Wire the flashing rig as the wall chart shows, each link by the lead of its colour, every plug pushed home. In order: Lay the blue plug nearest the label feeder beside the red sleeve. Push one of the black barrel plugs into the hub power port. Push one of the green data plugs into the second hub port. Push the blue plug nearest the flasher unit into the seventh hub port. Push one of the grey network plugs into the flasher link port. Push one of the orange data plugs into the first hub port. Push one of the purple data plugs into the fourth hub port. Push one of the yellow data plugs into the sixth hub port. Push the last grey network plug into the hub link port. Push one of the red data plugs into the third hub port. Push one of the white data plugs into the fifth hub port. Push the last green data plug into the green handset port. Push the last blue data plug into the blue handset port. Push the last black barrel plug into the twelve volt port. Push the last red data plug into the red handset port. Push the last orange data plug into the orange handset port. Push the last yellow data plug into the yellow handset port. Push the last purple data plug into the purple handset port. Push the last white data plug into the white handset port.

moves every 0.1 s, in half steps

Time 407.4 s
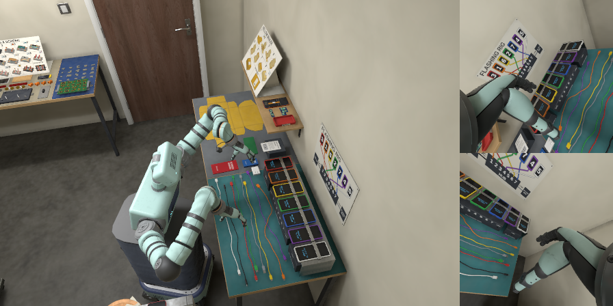C548 R491810428500600500598500482081t513490603i518589604m503590605e432789370 L502809512500600500402500518080t513510603i518411604m503410605e467795584

R498498501 L498498501
B500502504
B501506514
R497496503 L497496503 B501511527
B501516540
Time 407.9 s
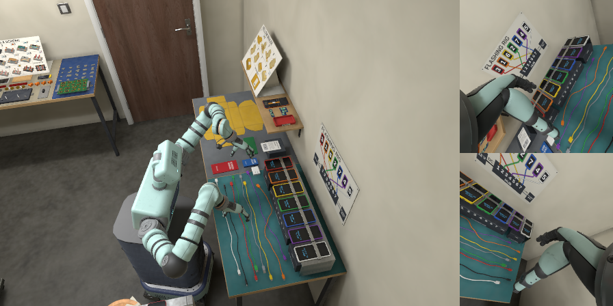C548 R495810436500600501599500488081t513490603i518589604m503590605e438789375 L501809521500600501401500512080t513510603i518411604m503410605e464795590

B502521551
B502525560
B501528568
B501530572
B502531572
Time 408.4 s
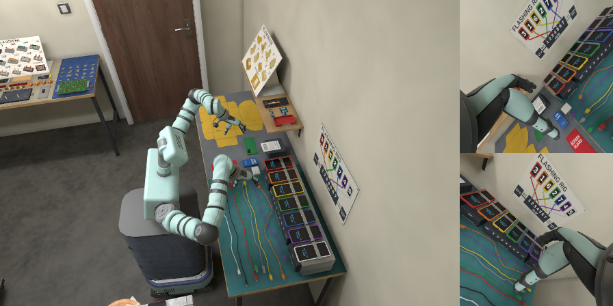C548 R506810480500600500599500513081t513490603i518589604m503590605e465789404 L491809564500600500401500487080t513510603i518411604m503410605e439795619

B502530571
B501528568
B501525561
B502521551
B502516540
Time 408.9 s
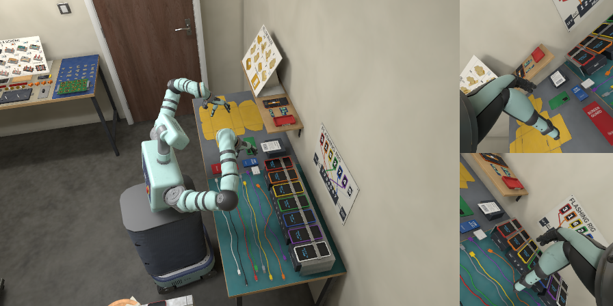C548 R506809523500600500593500536081t513490603i518589604m503590605e485789440 L472809601500600500406500465080t513510603i518411604m503410605e407795642

B501512528
B500506514
B501503508
B504504514
B507508526
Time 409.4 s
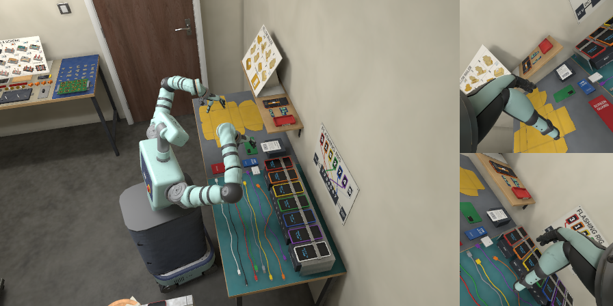C548 R505809532500600501591500542081t513490603i518589604m503590605e490789451 L466808608500600500409500458080t513510603i518411604m503410605e398795647

B510513539
B513517551
B515520560
B517523567
B518524571
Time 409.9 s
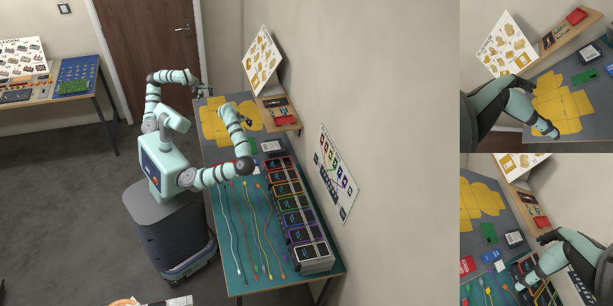C548 R502810573500600500579500561081t513490603i518589604m503590605e504789486 L447809638500600500421500439080t513510603i518411604m503410605e373795659

B517524572
B517524571
B517523567
B515520560
B513517552
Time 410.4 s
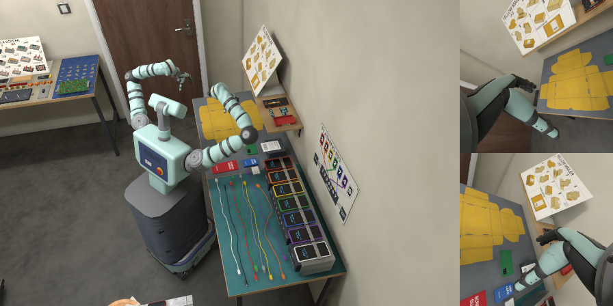C548 R487810616500600500561500579081t513490603i518589604m503590605e511789533 L417809665500600500439500421080t513510603i518411604m503410605e340795666

B510514541
B507509528
B504504514
hold
hold
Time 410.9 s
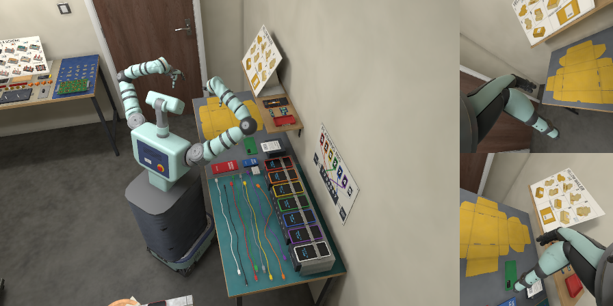C548 R481810626500600500555500583081t513490603i518589604m503590605e511789550 L408809670500600500444500417080t513510603i518411604m503410605e328794666

hold
hold
hold
hold
hold
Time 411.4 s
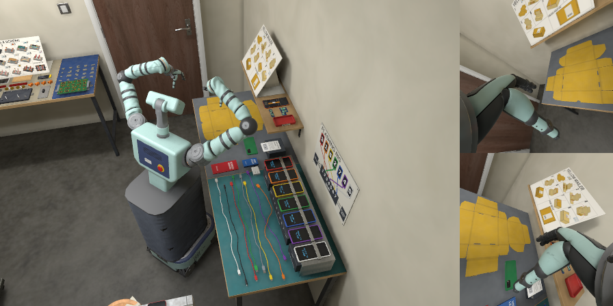C548 R481810626500600500555500583081t513490603i518589604m503590605e511789550 L408809670500600500444500417080t513510603i518411604m503410605e328795666

hold
hold
R497498499501500502500
R494502500500500506500
R489508500500500513500
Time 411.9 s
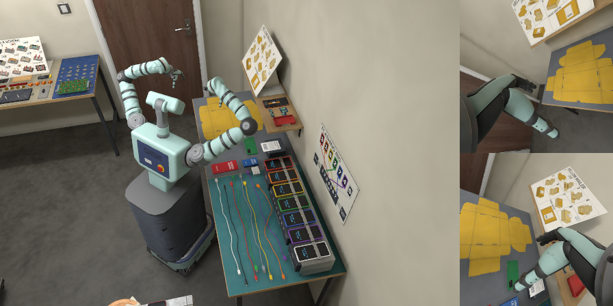C548 R480810626496600500555502583081t513490603i518589604m503590605e511790550 L408809670500600500444500417080t513510603i518411604m503410605e328795666

R484510497500498519500e505508496
R480514497499498526500e506508492
R473514497499500532500e509514495
R468514499500502540500e513518493
R461512499498504549500e514520491
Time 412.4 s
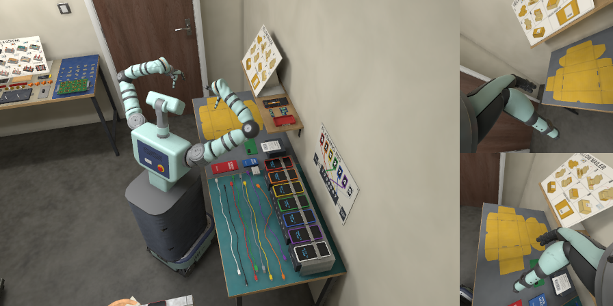C548 R472815626466594499552519583081t513490603i518589604m503590605e513793548 L408809670500600500444500417080t513510603i518411604m503410605e328795666

R456508496497506556500e515524488
R454500495496510565500e514526486
R452488496495514574500e515528484
R453474498493518581500e515530484
R458458500490524591500e514530480
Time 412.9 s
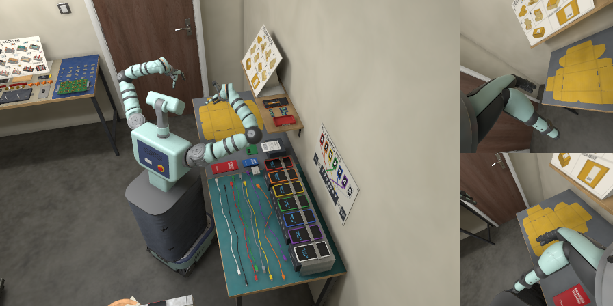C548 R457811626414551504537555575081t513490603i518589604m503590605e517799544 L408809670500600500444500417080t513510603i518411604m503410605e328795666

R470444506484530599500e514530474
R490432512477534604500e513530476
R514424521473538609500e512532474
R542422528467544616500e511532471
R574428535462546620500e508530469
